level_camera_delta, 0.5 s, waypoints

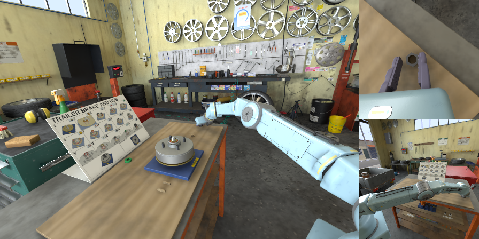R 122 421 1002, -31 68 66, 90 0 43, 33. Base. Camera 451, -3 36 93, 100 8 0

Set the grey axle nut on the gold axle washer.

R500501500500500500477 B500500500
